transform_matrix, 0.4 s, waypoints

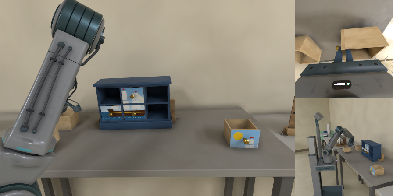R 407 283 82, -13 46 -88, -97 -24 2, 9. Base. Camera -103 -377 416, 88 36 -30, 36 -93 -5
matrix: 0.201 -0.971 -0.128 0.407 -0.856 -0.238 0.459 0.283 -0.476 0.018 -0.879 0.082; gripper: 0.009
base: 0.000 0.000 0.000

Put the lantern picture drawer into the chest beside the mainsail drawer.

matrix: -0.307 -0.948 0.088 0.425 -0.898 0.319 0.303 0.188 -0.316 0.014 -0.949 0.108; gripper: 0.000
